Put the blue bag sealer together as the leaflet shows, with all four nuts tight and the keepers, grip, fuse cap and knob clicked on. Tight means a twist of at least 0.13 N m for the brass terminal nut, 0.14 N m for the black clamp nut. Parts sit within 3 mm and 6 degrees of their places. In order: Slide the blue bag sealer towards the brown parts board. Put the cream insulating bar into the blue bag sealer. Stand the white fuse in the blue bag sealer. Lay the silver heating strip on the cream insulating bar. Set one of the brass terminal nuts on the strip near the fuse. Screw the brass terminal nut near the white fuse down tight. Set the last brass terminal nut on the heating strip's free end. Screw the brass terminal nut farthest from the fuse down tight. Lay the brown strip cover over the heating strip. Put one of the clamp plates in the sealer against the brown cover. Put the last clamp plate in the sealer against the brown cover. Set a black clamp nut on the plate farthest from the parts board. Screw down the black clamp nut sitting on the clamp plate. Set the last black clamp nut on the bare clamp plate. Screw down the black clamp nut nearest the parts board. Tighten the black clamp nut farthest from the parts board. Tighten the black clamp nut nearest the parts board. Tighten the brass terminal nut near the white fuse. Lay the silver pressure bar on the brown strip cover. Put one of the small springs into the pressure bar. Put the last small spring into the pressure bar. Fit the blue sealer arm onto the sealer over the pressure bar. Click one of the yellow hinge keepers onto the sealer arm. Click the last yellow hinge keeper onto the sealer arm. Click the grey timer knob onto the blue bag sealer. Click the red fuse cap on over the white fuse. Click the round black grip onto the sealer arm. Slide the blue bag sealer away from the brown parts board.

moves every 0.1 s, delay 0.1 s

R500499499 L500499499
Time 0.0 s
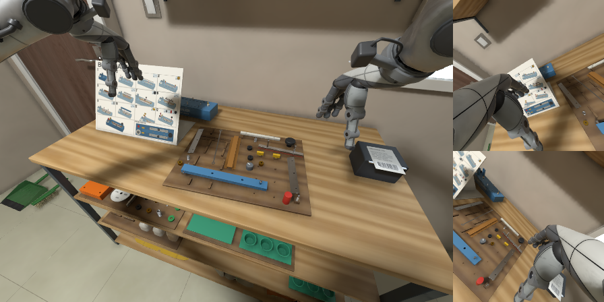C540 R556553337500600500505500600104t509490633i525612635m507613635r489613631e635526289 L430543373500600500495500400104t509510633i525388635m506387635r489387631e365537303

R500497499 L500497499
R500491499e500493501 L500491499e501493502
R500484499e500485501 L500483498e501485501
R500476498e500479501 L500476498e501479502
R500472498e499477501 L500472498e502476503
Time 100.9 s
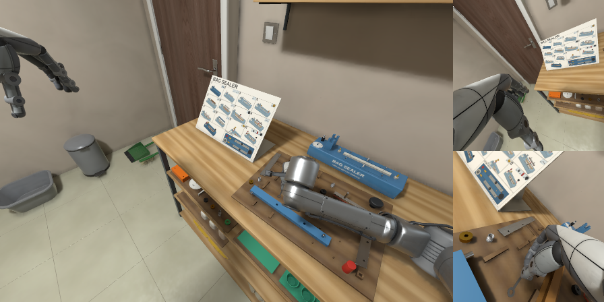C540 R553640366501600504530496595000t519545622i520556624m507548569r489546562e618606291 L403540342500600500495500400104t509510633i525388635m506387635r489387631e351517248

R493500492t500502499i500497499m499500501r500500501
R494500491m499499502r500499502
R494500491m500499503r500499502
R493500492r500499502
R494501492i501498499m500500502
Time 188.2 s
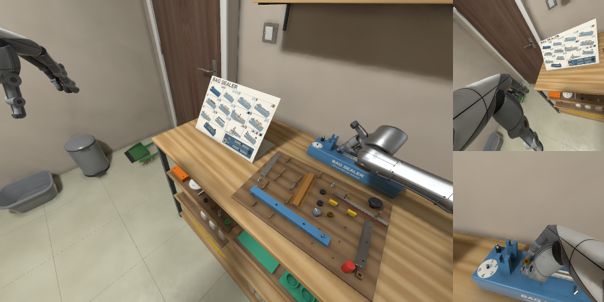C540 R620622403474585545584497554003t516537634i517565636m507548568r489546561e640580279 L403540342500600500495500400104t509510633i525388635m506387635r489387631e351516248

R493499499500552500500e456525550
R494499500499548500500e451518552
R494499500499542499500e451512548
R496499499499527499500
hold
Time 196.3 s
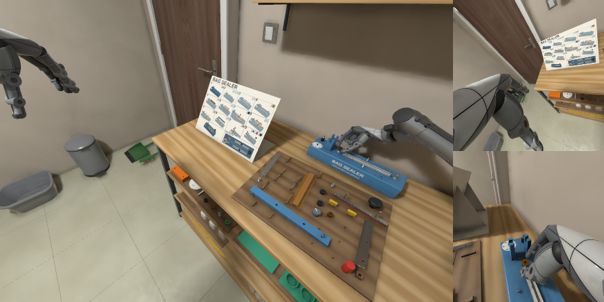C540 R621622404447585495484496599009t516532634i517569635m507547580r489543571e629572299 L403540342500600500495500400104t509510633i525388635m506387635r489387631e351516247

hold
Ri499501501
hold
R499499499i500501500
Rt500504500i500497500
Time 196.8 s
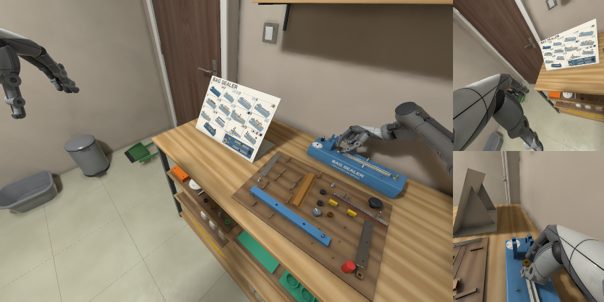C540 R621622404448585493481496598009t516532634i516569636m507547580r489543571e629572300 L403540342500600500495500400104t509510633i525388635m506387635r489387631e351516247

Rt501505500i501495500
Rt501505500
Rt500499500i501494500
Rt500503499i500498499
Rt501508498i501494498m500500499r500500499
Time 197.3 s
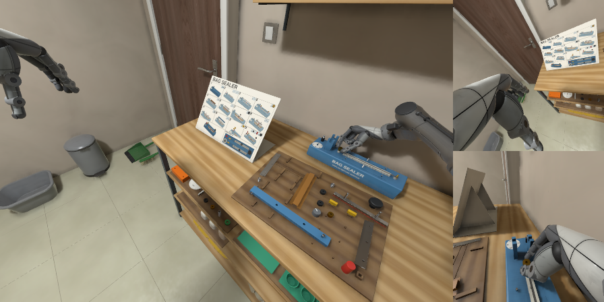C540 R621622404448585493481497598006t516534635i517564636m507547580r489543571e629572300 L403540342500600500495500400104t509510633i525388635m506387635r489387631e351516247

Rt501513497i501491497m500500496r500500497
Rt501514496i501490496
R501499498500509500500t501513496m500500497r500500497
R501499497500524499500t501512496m500500497r500500497
R501499495500532499500t501513496i501491497m500500497r500500497
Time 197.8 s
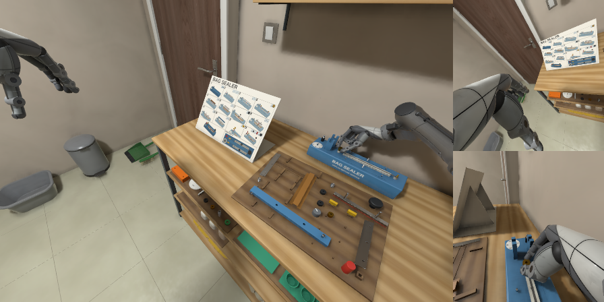C540 R621622404448585495486497599004t516535635i517563635m507547576r489543568e631572297 L403540342500600500495500400104t509510633i525388635m506387635r489387631e351516247

R499499494501533500500t501513496m500500497r500500497e524494463
R498499495501532501500t501512496m500500497r500501497e515505471
R496500496501532501500t501512497i502490497m500500497r500501497e507518478
R496500496501534500500t501511497m500500497
R496499496501537500500t501511497m500501497r500501498
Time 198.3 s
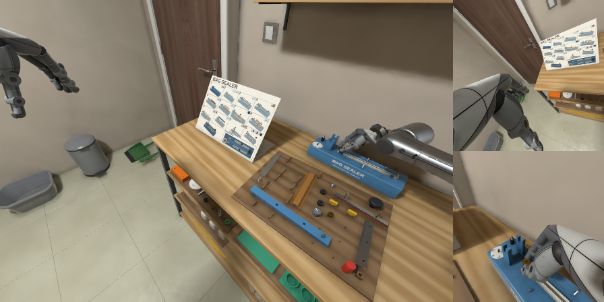C540 R621622403455586526547498588003t516537634i517564635m507547571r489544562e642575278 L403540342500600500495500400104t509510633i525388635m506387635r489387631e351516248

R495500497501542500500t500510497
R495499498501548500500t500510497i501488496r500502499
R494499498501552499500t500510497e467532536
R494499499500553499500t500510497e457526548
R494499500500550499500t501510497e451520552
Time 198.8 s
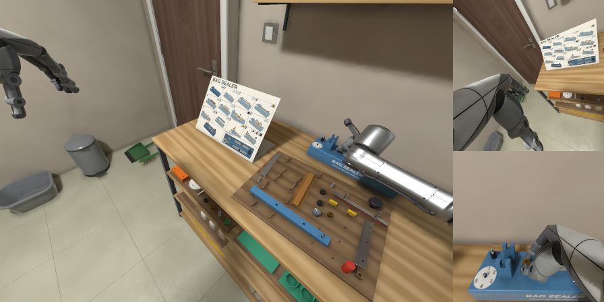C540 R620622403483585550593497536003t516537634i517565635m507548568r489546561e634589284 L403540342500600500495500400104t509510633i525388635m506387635r489387631e351517248

R494498500499545499500t501511497e449513551
R495498500499532499500t501511497e460505538
R497498499499516499500t501511497
Rt500509497
Rt500509497
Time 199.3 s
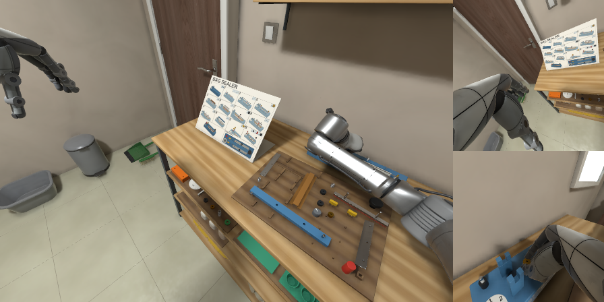C541 R620622402517585551596496473003t516537634i517565636m507548568r489546561e615595302 L404540342500600500495500400104t509510633i525388635m506387635r489387631e351516247

Rt500509497
Rt500504499i501494499
R500499499499499500500t500500501i500501500
R500499499500498500500t500499500
R500499499500497500500
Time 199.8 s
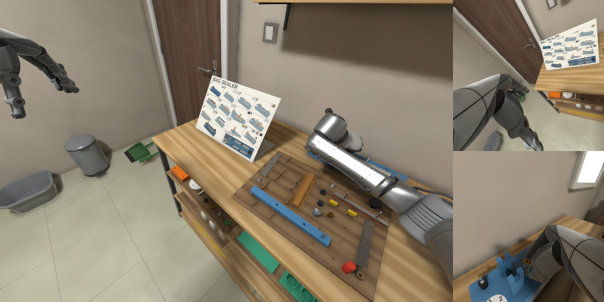C540 R620622403518585550596496473004t516537634i517567636m507548568r489546561e615595303 L403540342500600500495500400104t509510633i525388635m506387635r489387631e351516247

R502500499500488501500t500499499i500500499
R504500498500476501500t500498500i500500499
R505499498500464500500t500497500i500501500
R506499498500455500500e544483455
R506499499500450501500m500500501r500499501e543475455
